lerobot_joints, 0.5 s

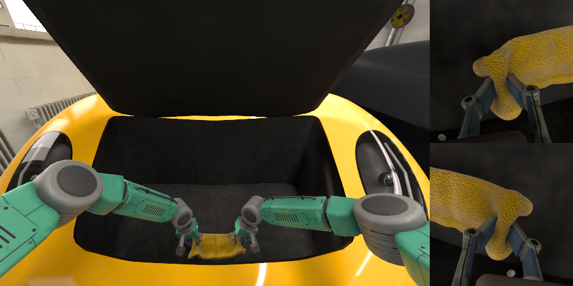R joints 74 13 66 61 -90 -45 49, 598 -96 366, 13 20 -97, 5 -98 -19, 12. L joints 87 3 37 64 -64 -28 54, 591 84 367, 15 -19 -97, 4 -98 19, 12. Torso joints 14. Base. Head 0 26. Camera 136 0 1049, 90 0 -44, 0 -100 0
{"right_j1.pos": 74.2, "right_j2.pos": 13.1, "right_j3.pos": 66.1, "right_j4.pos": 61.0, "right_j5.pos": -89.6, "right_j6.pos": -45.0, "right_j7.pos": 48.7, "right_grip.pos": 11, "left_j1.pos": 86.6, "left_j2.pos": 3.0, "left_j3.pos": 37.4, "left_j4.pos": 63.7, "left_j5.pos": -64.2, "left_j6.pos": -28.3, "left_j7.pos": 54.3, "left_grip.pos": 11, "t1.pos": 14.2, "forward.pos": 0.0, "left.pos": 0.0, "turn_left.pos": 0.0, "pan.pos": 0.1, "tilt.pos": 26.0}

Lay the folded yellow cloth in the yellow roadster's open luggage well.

{"right_j1.pos": 66.9, "right_j2.pos": 7.8, "right_j3.pos": 65.9, "right_j4.pos": 47.5, "right_j5.pos": -85.9, "right_j6.pos": -41.3, "right_j7.pos": 40.1, "right_grip.pos": 6, "left_j1.pos": 76.3, "left_j2.pos": 0.8, "left_j3.pos": 39.1, "left_j4.pos": 50.8, "left_j5.pos": -61.8, "left_j6.pos": -28.7, "left_j7.pos": 46.4, "left_grip.pos": 5, "t1.pos": 14.1, "forward.pos": -0.1, "left.pos": -0.1, "turn_left.pos": 0.0, "pan.pos": 0.2, "tilt.pos": 26.1}
